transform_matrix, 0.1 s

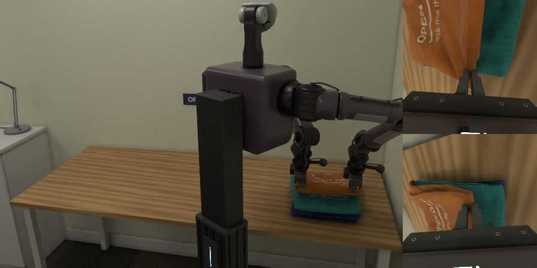R 457 -180 135, 35 23 -91, -76 -50 -42, 7. L 341 -7 134, 35 23 -91, -76 -50 -42, 5. Base. Camera -953 -973 938, 59 74 -33, 77 -63 -5
right matrix: 0.551 -0.758 0.348 0.457 -0.834 -0.501 0.229 -0.180 0.000 -0.417 -0.909 0.135; gripper: 0.007
left matrix: 0.546 -0.759 0.353 0.341 -0.838 -0.496 0.230 -0.007 0.001 -0.422 -0.907 0.134; gripper: 0.005
base: 0.000 0.000 0.000

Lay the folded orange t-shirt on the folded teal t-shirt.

right matrix: 0.552 -0.756 0.352 0.450 -0.834 -0.501 0.231 -0.186 0.001 -0.421 -0.907 0.127; gripper: 0.006
left matrix: 0.547 -0.759 0.353 0.334 -0.837 -0.497 0.228 -0.013 0.002 -0.421 -0.907 0.124; gripper: 0.000
